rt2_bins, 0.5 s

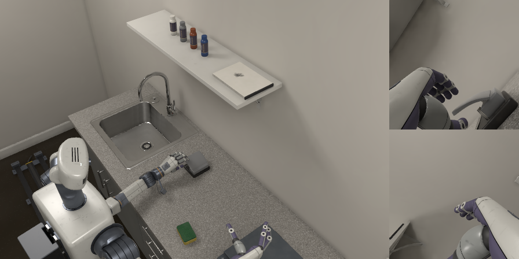R 404 -466 541, 65 75 11, 75 -66 -2, 96, tips 15 -12 123, 21 106 124, 4 106 125, -13 107 122, -28 104 102. L 701 231 74, 89 4 -45, -44 29 -85, 43, tips 15 -18 125, 21 -76 125, 4 -76 125, -13 -76 122, -27 -79 110. Base. Camera -139 -885 1572, 47 57 -67, 74 -67 -4

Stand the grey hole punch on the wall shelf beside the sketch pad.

0 128 128 128 128 128 128 0 128 128 128 128 128 128 128 128 128 128 128 128 128 128 128 171 122 121 128 128 128 180 128 123 128 128 135 128 128 133 128 128 136 128 128 133 128 128 128 128
